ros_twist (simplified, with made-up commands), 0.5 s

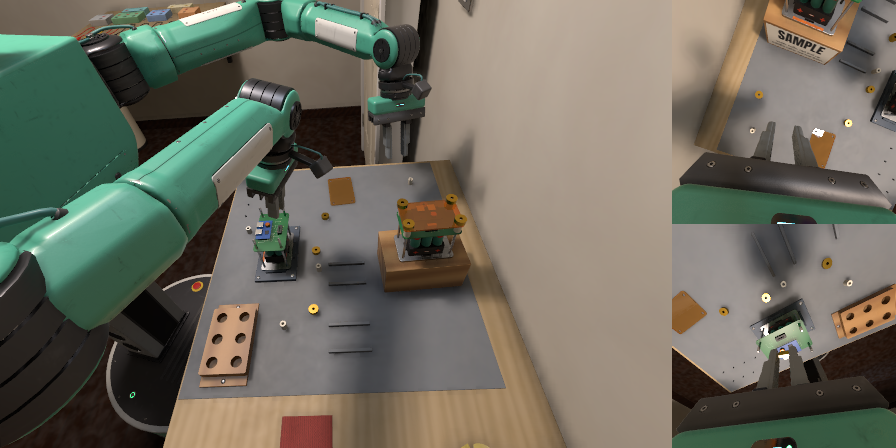R 464 94 160, -16 -2 -99, -4 -100 2, 15. L 667 321 150, 11 -25 -96, -89 -45 1, 26. Base. Camera 707 -286 592, -21 63 -75, 97 24 -7

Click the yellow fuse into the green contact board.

right_twist: {linear: {x: -0.020, y: 0.010, z: -0.082}, angular: {x: 0.08, y: -0.29, z: 0.55}}
right_gripper: {position: 0.000}
left_twist: {linear: {x: 0.076, y: 0.118, z: -0.165}, angular: {x: 0.41, y: 0.21, z: -0.04}}
left_gripper: {position: 0.026}
cmd_vel: {linear: {x: 0.000, y: 0.000}, angular: {z: 0.000}}
